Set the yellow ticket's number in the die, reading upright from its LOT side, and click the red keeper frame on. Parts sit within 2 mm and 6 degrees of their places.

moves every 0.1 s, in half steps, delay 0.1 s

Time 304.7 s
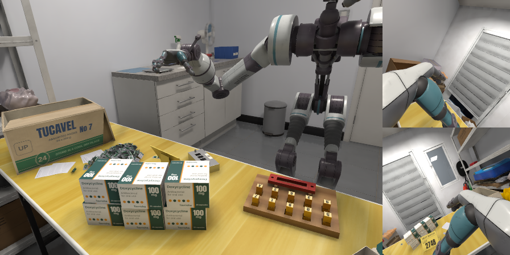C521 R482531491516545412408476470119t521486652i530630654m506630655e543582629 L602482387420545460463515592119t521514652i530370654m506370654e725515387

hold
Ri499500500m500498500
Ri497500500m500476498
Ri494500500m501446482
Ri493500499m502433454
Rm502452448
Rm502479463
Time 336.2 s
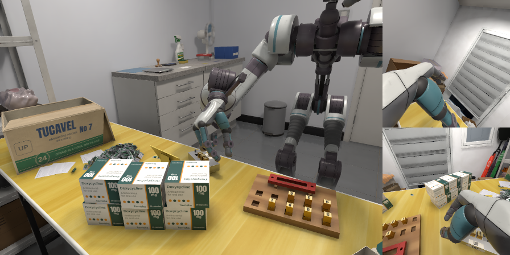C521 R520580396532583454415503447009t521537653i524579655m508555590e529596534 L602482387420545460463515592119t521514652i530370654m506370654e725515387

R559504412498470500500
R559502412498470500500m500500501
R559502412498472500500
R559502414498474500500
R555504421498478500500
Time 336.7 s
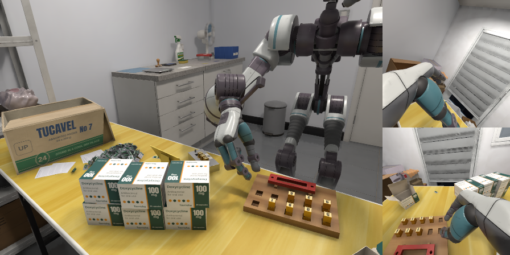C521 R535581374543582464432503427009t521537653i523579655m509554593e533592515 L602482387420545460463515592119t521514652i530370654m506370654e725515387

R546506431500482500500
R534510449498488500500
R523514465498492500500
R513516481
R504512491
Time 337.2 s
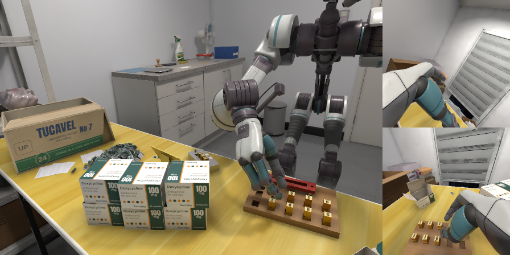C521 R546583359549582470444504417009t521537653i523579655m509554593e538587501 L602482387420545460463515592119t521514652i530370654m506370654e725515387

hold
hold
hold
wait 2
R504506493
R509510488
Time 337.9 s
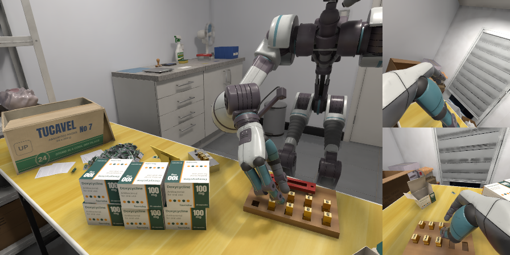C521 R547585358549582470444503417009t521537653i523579655m509554593e539588501 L602482387420545460463515592119t521514652i530370654m506370654e725515387

R512516485
R512518486
R509518490
R503514495500502502500
hold
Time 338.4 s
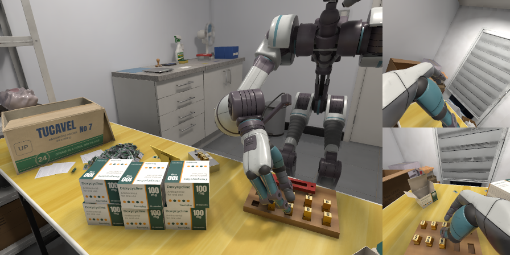C521 R549588355549582470444503417009t521537653i523579655m509554593e541589499 L602482387420545460463515592119t521514652i530370654m506370654e725515387

hold
hold
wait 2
Rt500504500i500497500
Rt500505500i500496500
Rt500505500i500495500
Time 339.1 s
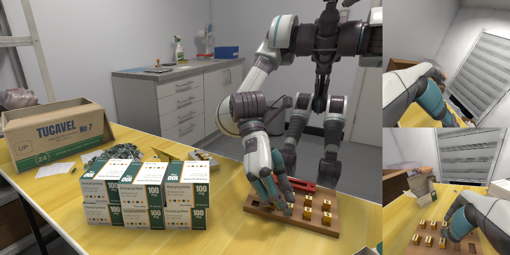C521 R549589354548582470443503418007t521539653i523578655m509554593e541589499 L602482387420545460463515592119t521514652i530370654m506370654e725515387

Rt500505500i501495500
Rt500504500i501495500
Rt500501500i500499500
Rt500504499i500496499m500500499
Rt501508497i501493497m500500496
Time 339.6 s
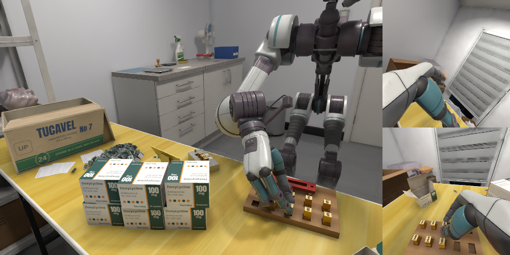C521 R549589355548582470443503418002t521542654i524574655m509554593e541589499 L602482387420545460463515592119t521514652i530370654m506370654e725515387

Rt501510497i501491497
Rt501509497m500500496
R502494500t501509497i502490497m500500496
R502480500m500500496
R497462503m500500496e485484494
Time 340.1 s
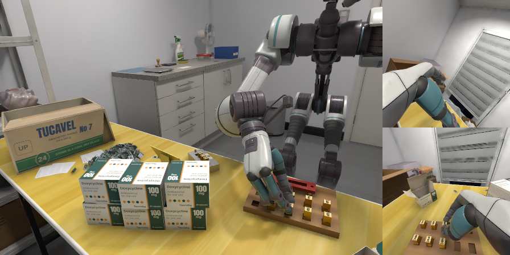C521 R549589355548582470443503418000t521544653i524573655m509555587e541589499 L602482387420545460463515592119t521514652i530370654m506370654e725515387

R493444511498502500500
R477446533496508499500m500500496
R457464565492514498500
R440486590488520499500m500500496
R433498601486524499500
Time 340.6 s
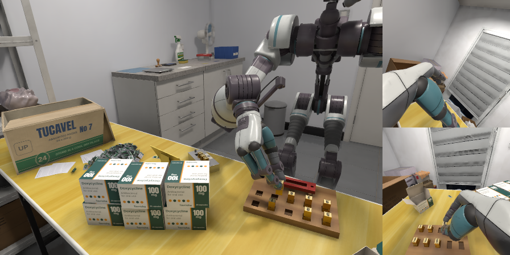C521 R543578363546581463438500422000t521543653i525573655m509555581e537588503 L603482387420545460463515592119t521514652i530370654m506370654e725515387

R435500603484526498500m500501498
R437502602482526498500e493546616
R437504602482528498500
R435504601482530498500
R435504601482530498500
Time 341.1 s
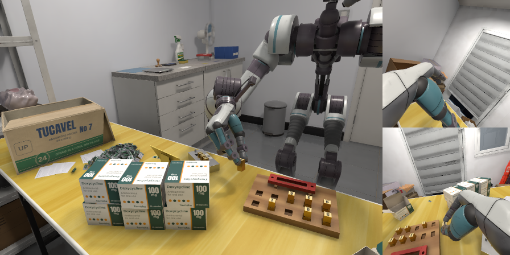C521 R527577388535573441421490440000t521543653i525573655m509556579e535601532 L602482387420545460463515592119t521514652i530370654m506370654e725515387

R435504601482530498500
R438504600484528498500
R438504600484528498500e533528597
R439504594486524499500
R444504585488520499500
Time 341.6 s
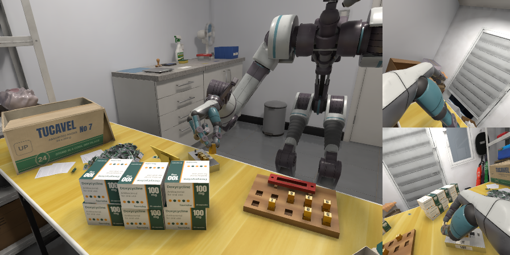C521 R511577413520562424409484463000t521543653i525573655m509556579e542610557 L602482387420545460463515592119t521514652i530370654m506370654e725515387

R454506569492516500500
R466510551494512500500
R480512532
R488512515498504500500
R495510505
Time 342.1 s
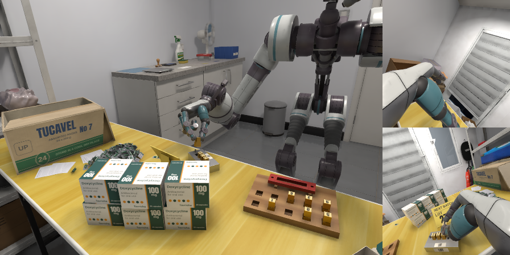C521 R501578427512557419405482473000t521543653i525573655m509556579e548613572 L602482387420545460463515592119t521514652i530370654m506370654e725515387

hold
hold
hold
Rt502509498
hold
hold
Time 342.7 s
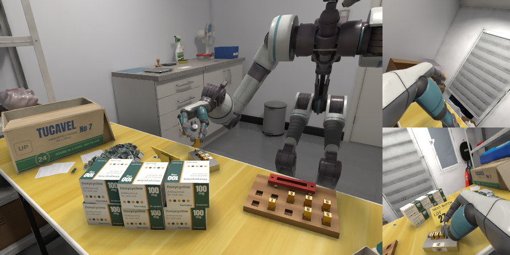C521 R501579427512557419405482474000t522543653i525573655m509556579e550614573 L602482387420545460463515592119t521514652i530370654m506370654e725515387

R502518500
R502536499500500498500
R502536499e511504515
R500522500e503500511
R501510504e498498510
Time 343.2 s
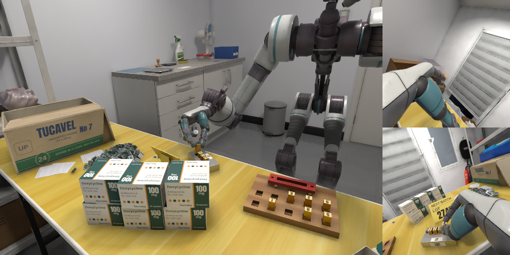C521 R501585427512557419405483474000t522543653i525573655m509556579e552615574 L602482387420545460463515592119t521514652i530370654m506370654e725515387

R503504505505498497500e491496502
R502496500520498495500
R498494491533500492500
R498494485539500491500
R498498483540500489500
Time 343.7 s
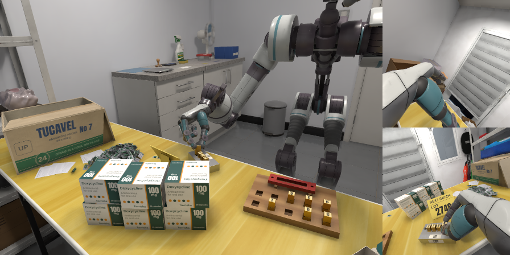C521 R502586427515568428404491472000t522543653i525573655m509556579e546612572 L602482387420545460463515592119t521514652i530370654m506370654e725515387

R497500487533500492500
R498504491526498494500
R500510494
R499510496
hold
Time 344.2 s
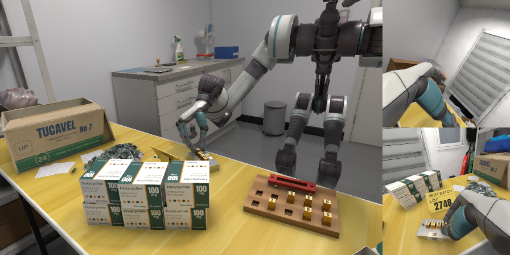C521 R501588425519581444404503471000t522543653i525573655m509556579e534604560 L602482387420545460463515592119t521514652i530370654m506370654e725515387

R500502498
hold
hold
Rt502507498i501493498
R500502500t501502499i500498499
Rt500499500i500501500
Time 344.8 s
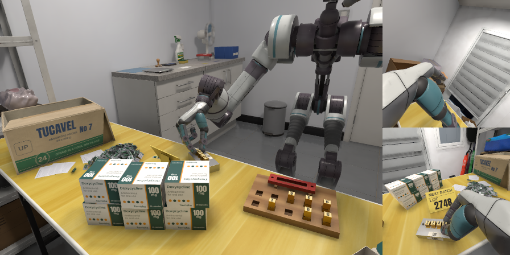C521 R501588425519581444404503471000t522543653i525573655m509556579e535605560 L602482387420545460463515592119t521514652i530370654m506370654e725515387

hold
R500494500
R500484500t500499500
R502464499500498500500t500497500i500502500
R512452493502494500500t500493500i499507500m500500502
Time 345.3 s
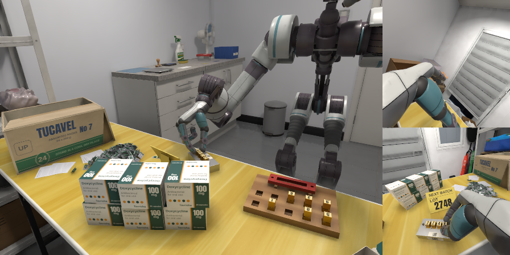C521 R501587425519581444404503471003t522542653i525574655m509556579e534604559 L602482387420545460463515592119t521514652i530370654m506370654e725515387

R538460470502486500500t500491500i498510500m500497505
R568478445500478500500t500489500i498511500m500500507e491490452
R586494431500470502500t500490500i498510500m500501506
R588498427501466502500t500493500m500500504
R588500427501464502500m500500503
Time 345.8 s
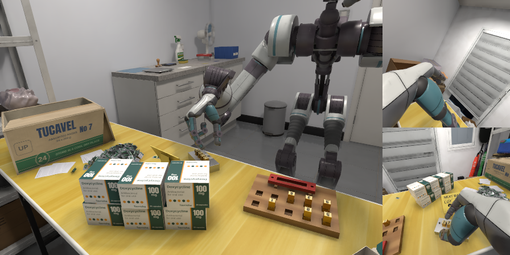C521 R513580415526581448410502457021t521529653i522587655m509555585e531602550 L602482387420545460463515592119t521514652i530370654m506370654e725515387

R589500425500464502500m500500503
R589502425500462502500m500500503
R589502425500462502500m500500503
R589502425500464502500m500500503
R588502427500466502500
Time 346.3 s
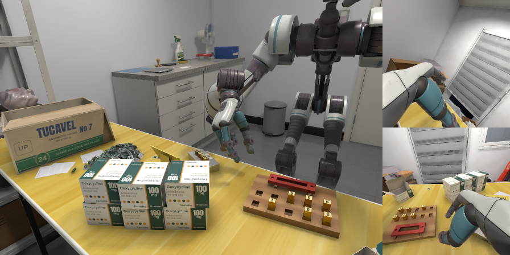C521 R536580397539583460428501431026t521526653i522590655m509554590e533600533 L602482387420545460463515592119t521514652i530370654m506370654e725515387

R581502434500470500500m500500502
R570502441498476500500e516488446
R554508456498484500500
R536512470498490500500
R520516485
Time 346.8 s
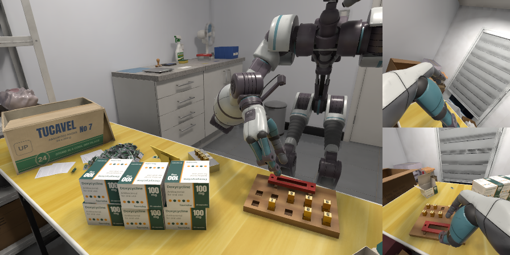C521 R555581381546584471446500416026t521526653i522591655m509554593e537597518 L602482387420545460463515592119t521514652i530370654m506370654e725515387

R506512491
R500508498
hold
hold
hold
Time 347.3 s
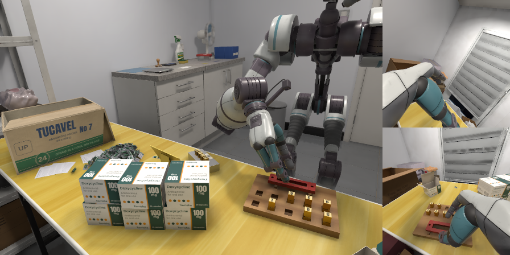C521 R558584379547583471448500415026t521526653i522591655m509554593e539598517 L602482387420545460463515592119t521514652i530370654m506370654e725515387

hold
R505510497
R510520492
R510528492
R506528493t500502500i500498500
R503524497t500504499i500495499m500500499
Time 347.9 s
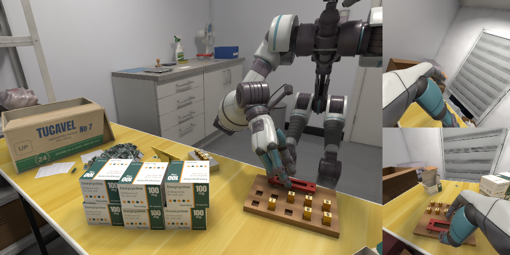C521 R559588378547583471448500415026t521526653i522590655m509554593e540599517 L602482387420545460463515592119t521514652i530370654m506370654e725515387

R502516499t500501500i500498500m499500500
hold
R500502500m500500501
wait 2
Rt500503500i501496500
Rt500505500i501494500
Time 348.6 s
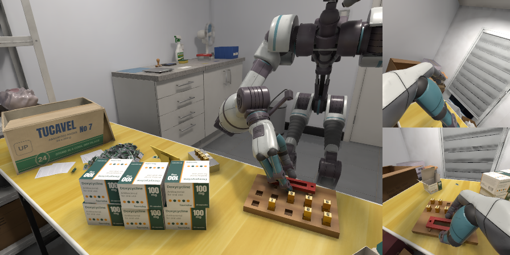C521 R560591378547583471448500415024t521527653i522588655m509554593e541600518 L602482387420545460463515592119t521514652i530370654m506370654e725515387

Rt500505500
Rt500504500i500498500
Rt500502499i500497499
Rt501506498i501492498m500500497
Rt501510498i502488497m500499496
Rt501511498
R500494500m500500496
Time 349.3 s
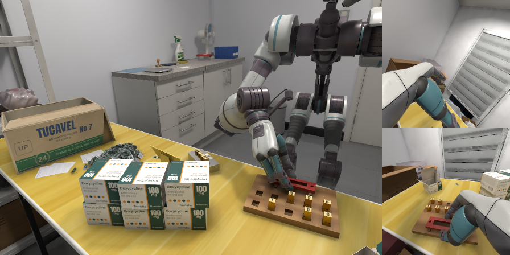C521 R560591378547583471448500415017t521531653i523583654m509554590e541600518 L602482387420545460463515592119t521514652i530370654m506370654e725515387

R500482500500498500500t501511498i501489498m500500496
R497466503500500502500m500500496
R490450508499504504500m500500496
R472452522497510505500
R446468542496518507500m500500496
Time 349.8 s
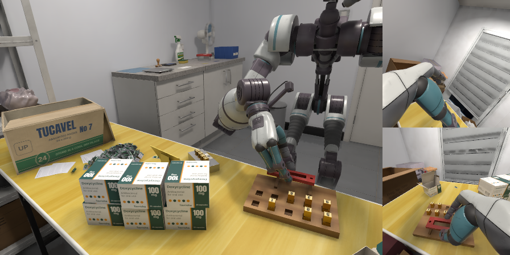C521 R558583379545584470446499416016t521531653i523582655m509554584e540598516 L602482387420545460463515592119t521514652i530370654m506370654e725515387

R425490560496524509500
R417496566493528513500m500501497e475510574
R418500564492528515500
R420500564492530515500
R420500562492530515500m500501498
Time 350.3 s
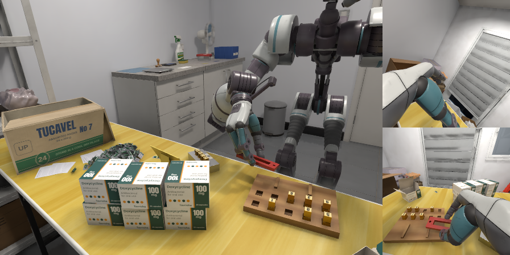C521 R539580393529585457430488430017t521531653i523582655m509555580e534600531 L602482387420545460463515592119t521514652i530370654m506370654e725515387

R420500564492532515500
R418500564492532515500e495510567
R420502564493530513500e496506565
R421502559495526513500e496504559
R431502553495522511500e499504551
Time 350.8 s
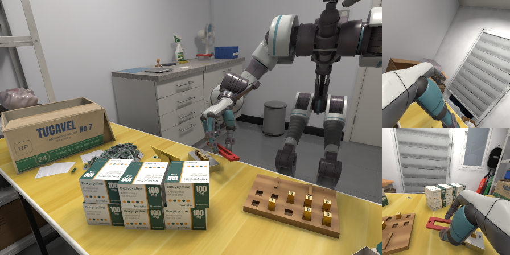C521 R518580409506584446416475452017t521531653i523582655m509556578e533603548 L602482387420545460463515592119t521514652i530370654m506370654e725515387

R442504543496516507500e499502543
R459510531499512506500e501502535
R472512520
R485512509500504502500
R495508503
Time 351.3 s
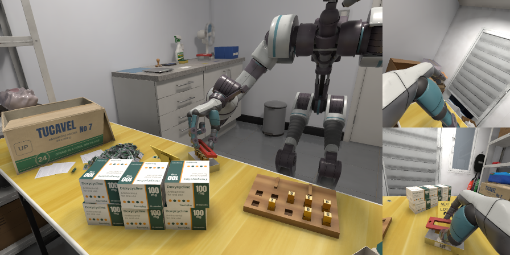C521 R506582418495583444413469461017t521531653i523582655m509556578e533603559 L602482387420545460463515592119t521514652i530370654m506370654e725515387

R500506500
hold
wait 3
R502506500
R501512502498502501500
R501516502
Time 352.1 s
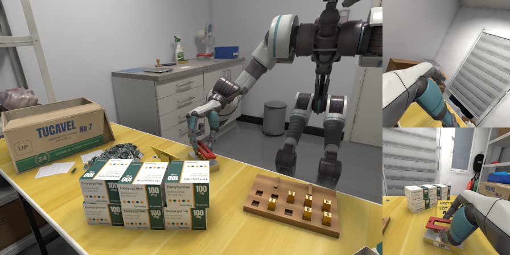C521 R505583418495583444413469462017t521531653i523582655m509556578e534604560 L602482387420545460463515592119t521514652i530370654m506370654e725515387

R500514502498500500500
R498510501
R495506505498500500500
R494506507490500498500
R493506504485500492500
